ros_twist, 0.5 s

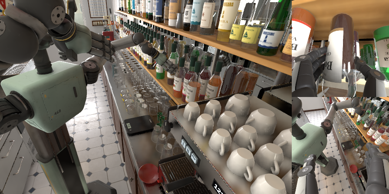R 382 -45 697, -36 71 -60, 86 50 8, 126, tips 0 -75 145, 23 74 147, 0 74 147, -23 74 147. L 457 651 425, 66 42 -62, -53 85 1, 65, tips 0 43 145, 23 -40 147, 0 -40 146, -23 -37 146. Camera 776 -425 850, -38 77 -52, 90 44 0

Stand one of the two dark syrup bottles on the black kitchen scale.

right_twist: {linear: {x: -0.003, y: -0.001, z: 0.001}, angular: {x: 0.00, y: 0.00, z: 0.00}}
right_gripper: {position: 0.126}
right_thumb: {thumb_x: 0.000, thumb_y: 0.000, thumb_z: 0.000}
right_index: {index_x: 0.000, index_y: 0.000, index_z: 0.000}
right_middle: {middle_x: 0.000, middle_y: 0.000, middle_z: 0.000}
right_ring: {ring_x: 0.000, ring_y: 0.000, ring_z: 0.000}
left_twist: {linear: {x: -0.129, y: -0.122, z: -0.006}, angular: {x: 0.00, y: 0.00, z: -0.44}}
left_gripper: {position: 0.051}
left_thumb: {thumb_x: 0.000, thumb_y: 0.000, thumb_z: 0.000}
left_index: {index_x: 0.000, index_y: 0.000, index_z: 0.000}
left_middle: {middle_x: 0.000, middle_y: 0.000, middle_z: 0.000}
left_ring: {ring_x: 0.000, ring_y: 0.000, ring_z: 0.000}
